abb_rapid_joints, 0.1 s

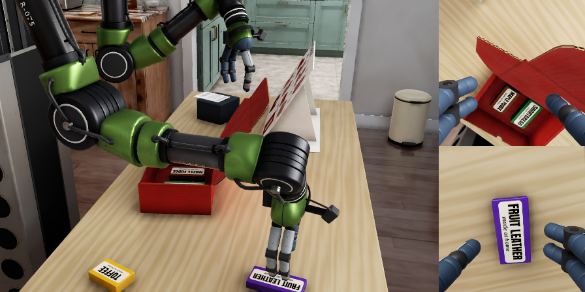R joints 9 14 77 40 -90 91, 560 -227 73, 0 0 -100, -17 -98 0, 65, tips 0 -42 145, 12 41 147, -12 40 147. L joints 16 -10 138 37 -106 132, 383 240 263, 0 1 -100, 64 -77 -1, 70, tips 0 44 145, 12 -43 147, -12 -43 147. Torso joints 719. Base. Camera 586 -920 600, -19 89 -41, 98 21 0
T_ROB_R: MoveAbsJ [9.3,14.1,77.2,40.2,-90.5,91.3], vmax, fine, tool0;
T_ROB_R: g_MoveTo 65.2;
T_ROB_R: Set_thumb [0.0,-41.5,145.4];
T_ROB_R: Set_index [11.5,41.3,146.5];
T_ROB_R: Set_middle [-11.5,40.2,146.5];
T_ROB_L: MoveAbsJ [15.7,-9.8,137.9,37.2,-105.5,131.7], vmax, fine, tool0;
T_ROB_L: g_MoveTo 70.3;
T_ROB_L: Set_thumb [0.0,44.1,145.2];
T_ROB_L: Set_index [11.5,-43.3,146.5];
T_ROB_L: Set_middle [-11.5,-43.4,146.5];
Set_torso [719.3];
Set_base [0.0,0.0,0.0];

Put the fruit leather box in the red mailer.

T_ROB_R: MoveAbsJ [9.4,13.4,76.5,40.2,-89.3,90.3], vmax, fine, tool0;
T_ROB_R: g_MoveTo 65.4;
T_ROB_R: Set_thumb [0.0,-41.8,145.4];
T_ROB_R: Set_index [11.5,41.2,147.3];
T_ROB_R: Set_middle [-11.5,40.3,146.6];
T_ROB_L: g_MoveTo 71.3;
T_ROB_L: Set_thumb [0.0,44.9,145.2];
T_ROB_L: Set_index [11.5,-43.7,146.6];
T_ROB_L: Set_middle [-11.5,-43.7,146.5];
